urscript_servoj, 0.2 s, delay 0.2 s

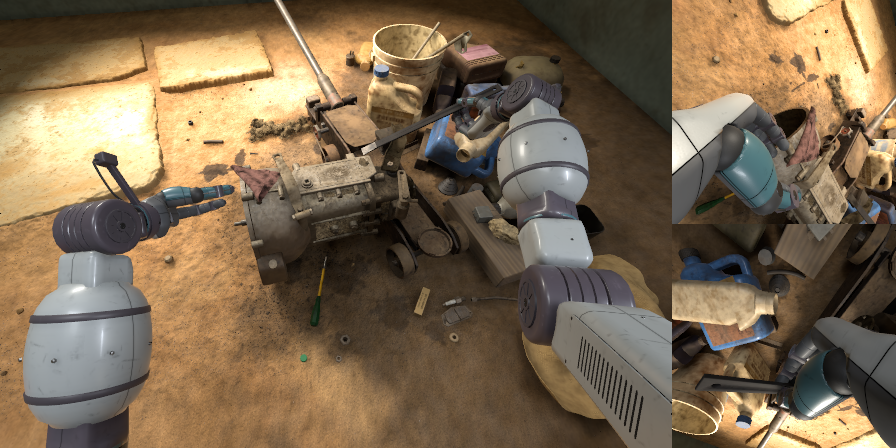R joints 84 19 10 61 34 -62 151, 1086 -489 366, 98 16 -14, -16 8 -98, 0, tips 19 51 152, 29 67 152, 12 75 156. L joints 55 13 -1 111 33 -74 100, 840 157 390, 44 -85 -30, -47 -50 73, 52, tips 22 -22 153, 30 -95 155, 6 -94 154. Torso joints 6. Camera 339 -12 929, 58 -9 -81, -16 -99 0
servoj([1.4648, 0.3268, 0.1802, 1.0599, 0.5941, -1.0904, 2.6438]) # right
rq_move(254) # right
set_thumb([0.019, 0.051, 0.152]) # right
set_index([0.029, 0.067, 0.152]) # right
set_middle([0.012, 0.075, 0.156]) # right
servoj([0.9568, 0.2219, -0.0125, 1.9362, 0.5836, -1.2889, 1.7477]) # left
rq_move(143) # left
set_thumb([0.022, -0.022, 0.153]) # left
set_index([0.030, -0.095, 0.155]) # left
set_middle([0.006, -0.094, 0.154]) # left
set_torso([0.006])

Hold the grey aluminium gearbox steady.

servoj([1.4655, 0.3272, 0.1848, 1.0583, 0.6064, -1.0947, 2.6379]) # right
rq_move(255) # right
set_thumb([0.029, 0.078, 0.139]) # right
set_index([0.029, 0.060, 0.149]) # right
set_middle([0.007, 0.053, 0.145]) # right
servoj([0.9566, 0.2224, -0.0139, 1.9363, 0.5801, -1.2883, 1.7470]) # left
rq_move(144) # left
set_index([0.030, -0.094, 0.155]) # left
set_middle([0.006, -0.094, 0.155]) # left
